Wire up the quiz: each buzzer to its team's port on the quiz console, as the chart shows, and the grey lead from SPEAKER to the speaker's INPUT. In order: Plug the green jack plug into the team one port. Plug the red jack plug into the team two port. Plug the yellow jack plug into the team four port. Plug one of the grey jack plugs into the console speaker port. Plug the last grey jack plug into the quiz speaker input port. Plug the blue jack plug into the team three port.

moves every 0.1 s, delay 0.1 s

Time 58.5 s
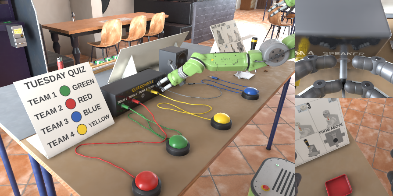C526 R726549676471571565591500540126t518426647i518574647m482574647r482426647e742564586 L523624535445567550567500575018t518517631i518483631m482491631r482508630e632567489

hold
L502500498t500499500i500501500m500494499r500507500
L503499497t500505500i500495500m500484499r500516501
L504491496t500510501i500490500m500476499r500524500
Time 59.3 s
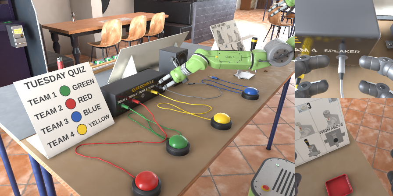C526 R725548675471571565591500541126t518426647i518574647m482574647r482426647e742564586 L528618535443567547564500577037t518527632i518474631m482472630r482528630e641568489

L540492538500488501500r500499500
L540496540501488500500
L539499540501488500500
L539502539501488501500
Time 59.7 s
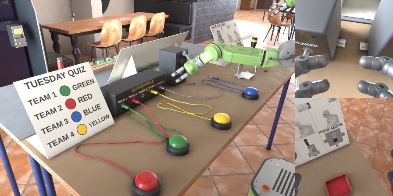C526 R726549675471571565591500541126t518426647i518574647m482574647r482426647e742564586 L542616549436566538551500586037t518526631i518473631m482473631r482527631e652569492

L539504538500488501500
L538506535500488500500
L534507532501489500500
L526507525501491501500
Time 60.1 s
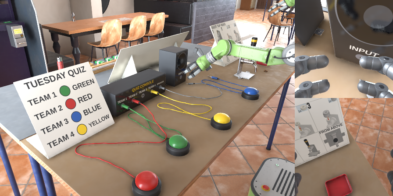C526 R726549675471571565591500541126t518426647i518574647m482574647r482426647e742564586 L560618566429566525534500594037t518526631i518473631m482474631r482527631e660570497

L517506516500494500500
L509503508
hold
L500499499501500500500
